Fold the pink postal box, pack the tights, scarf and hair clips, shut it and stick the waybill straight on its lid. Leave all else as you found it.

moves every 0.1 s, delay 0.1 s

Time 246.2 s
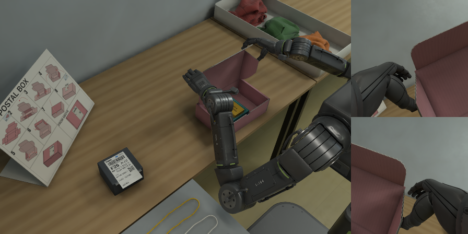C548 R577719533437578502446454571057t510504604i517572605m503575605r489576602l477579590e687724507 L524717490499576565555555437056t511496604i517430605m503423605r489424602l477413586e549740387

R494507494479486503500t503504500i500495500m500495500r500495500l500495502 L502507503495513479500t502496500i500505500m500505500r500505500
R493506493479486503500t503504500i500495500m500495500r500495500l500495501 L504506503497514479500t502496500i500505500m500505500r500505500
R491505492480486503500t503505500i500495500m500495500r500495500l500495501 L505506504498514479500t502496500i500505500m500505500r500505500
R490504492481487503500t503505500i500495500m500495500r500495500l500495500 L507506505499514479500t502496500i500505500m500505500r500505500
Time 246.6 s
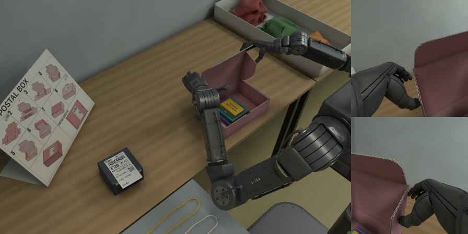C548 R574721530437573474436469570046t510508604i517566605m503569605r489570602l477573592e688719511 L526720492526576559555538426045t510491604i517436605m503430605r489430602l477413586e543737387

R489504492482487503500t503505500i500495500m500495500r500495500l500496500 L508505506498514480500t503496500i500505500m500505500r500505500
R489503492483488503500t503505500i500495500m500495500r500495500l500496500 L509505507498513481500t503496500i500504500m500505500r500505500
R489502493485489503500i500495500m500495500r500495500l500496500 L510504508499513482500t503496500i500504500m500505500r500505500
R489500494489492502500t503504500i500495500m500496500r500495500l500496500 L510503509499512483500t503496500i500504500m500505500r500505500
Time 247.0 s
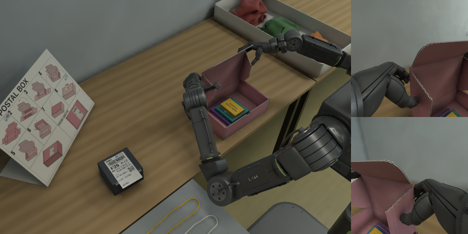C548 R571722527440564452427480565035t510513604i517560605m503563605r489564602l477567592e684718512 L529722494551569552550525417035t510487604i517441605m503436605r490436602l477413586e541734390

R490499494t503499500i500495500m500496500r500495500l500496500 L509502509500512485500i501500500m500505500r500505500
R491499495t503499501i500495500m500496500r500495500l500496500 L509501508500509489500t502496500i500499500m500505500r500505500
R492498495i500495500m500496500r500495500l500496500 L508500508500505494500t502501501m500505500r500505500
R493499496i500501500m500496501r500495500l500496500 L507499507m500505500r500505500
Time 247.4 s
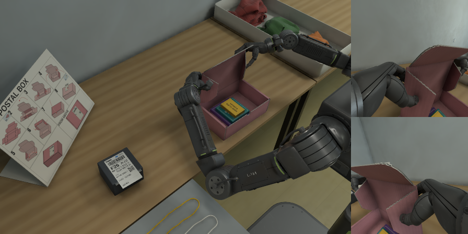C548 R568722526442561446424483563033t510511604i517555606m503558605r489558602l476562592e681719513 L532722496565561545544518412030t509485604i518441605m503442605r490442602l477413586e541733395

R494499497500500500500m500496500r500495500l500495500 L506499507m500505500r500505500
R494499498m500495500r500495500l500495500 L505498506t503500500m500505500r500505500
R495499498m500494500r500495500l500495500 L504498506m500505500r500505500
R495499498m500495500r500495500l501494500 L503499505t503490499i500504499m500501499r500502500
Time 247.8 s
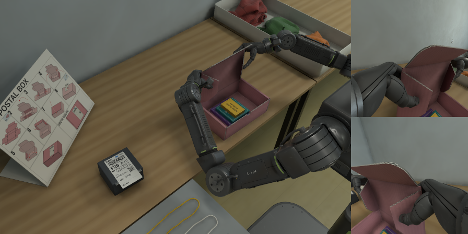C548 R566722525442561446424483563031t511510605i517557605m503552605r489552602l476556592e679719513 L533722499566560544543517412031t510489604i517441605m503447606r490449602l477413586e541733397

R497498499t502512499i500495499m500499499r500498500l501495500 L503499505t503489499
R497498499t503524495i500490497m500498498 L502498504t503489499m500500499
R498498499t504532491i500485495m500495497 L502498503i500504500m500503500r500501500
R498499500t503525492i500487495m500493497 L501498502t502492499i500505499m500504499
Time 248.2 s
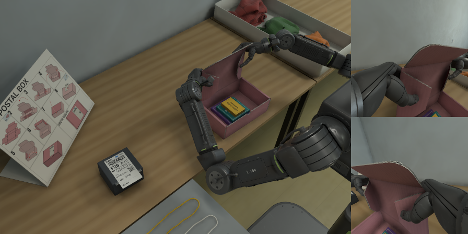C548 R565721525442561446424483563009t513528602i517550604m503549604r489550602l477551592e677719513 L534721500566561544543518412025t511483604i517444605m503447605r490449602l477413586e541733398

R500500501t501516494i499485495m500492498r500497500l500497500 L501498502t501491498i500506499m500505499r500502500
R501501501t501515495i499483494m501493498r500494500l500494500 L500499501t501489498i500506499r500502500
Rt501514495l500494500 L499500500t501489498i500506499m501504499
Rt500510497i500488496m500495499r500495500l500495500 Lt501488498i500506499m501504499r500502500
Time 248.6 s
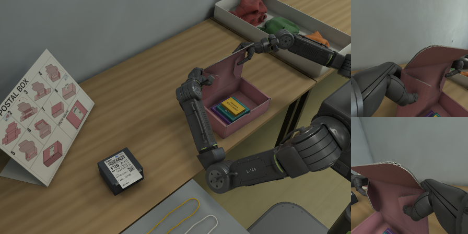C548 R564722526441561446424483563004t513528603i518547604m504544603r489545602l477546592e677719513 L534722501566561545544517412017t511479604i517448605m503451604r490452602l477413586e541733399

Rt500514495i499488495 L499500499t500488497i500507498m500505498r500502500
Rt500517493i499486494m500495498 Lt500488497i500508498m500506499r500502500
Rt499515495i499488495 Lt500488497i500509497m500506498r500502500l500500501
Rt500517493i500487494m501495497 Lt500489497i499509497m500506498r500502500
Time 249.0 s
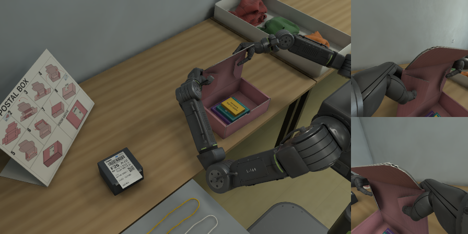C548 R564722526441561446424483563004t513528603i517546604m504544604r489542603l477544592e677719513 L533722501566561545544518412007t512473603i518451604m503454604r490454602l477412586e541733399

Rt500520492i499486494m500494497 Lt500488497i499510497m500506498r500503500
Lt500488496i499510497m501506498
R501499500t500522491i499483493m500491496r500497500l500497500 Lt500487495i500510496m501506497r500502500
R504500499502500502500t500521492i502483493m501490496 L503500497502500501500t500485494i500512495m501507497r500503500
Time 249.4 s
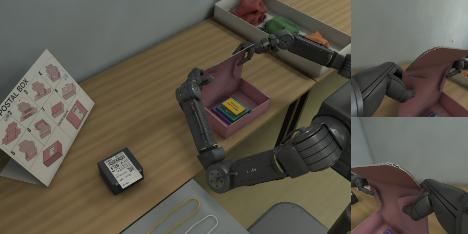C548 R564722526441561446424483563003t512528603i514546604m502544604r489542603l477543592e677719513 L533722501566561545544518412003t512470603i517454604m504456604r490457602l477413586e541733399

R512502496507500505500 L511502494507500505500t500484494
R519504491512500509500t499519493i501487495m502492496r501496498 L518503489512500510500t500483493i499512495m500507497
R521506486517500513500t497517494i501490496m502493496 L520505485516500513500t500481492i498513495m500507497
R520508483519500515500t496514496i501492497m502494497r501498499 L519507482518500515500t500480491i498513494m500508496
